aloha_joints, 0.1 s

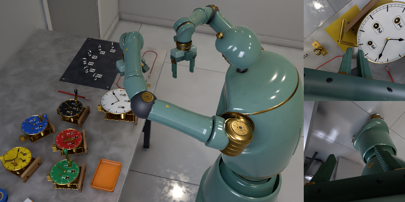R joints 119 48 -78 128 -102 114 85, 410 -147 99, -14 16 -98, -64 -77 -3, 84. L joints 122 11 -84 75 141 -124 67, 600 24 111, 2 0 -100, 65 76 1, 12. Torso joints 125. Camera 223 973 1009, 20 -69 -70, -94 -33 5
[2.127, 0.184, -1.473, 1.303, 2.455, -2.156, 1.176, 0.11, 2.080, 0.836, -1.357, 2.230, -1.779, 1.984, 1.487, 0.76, 0.125]

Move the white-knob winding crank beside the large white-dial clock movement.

[2.052, 0.065, -1.446, 1.202, 2.348, -2.125, 1.062, 0.00, 2.056, 0.853, -1.350, 2.236, -1.789, 1.983, 1.649, 0.76, 0.125]
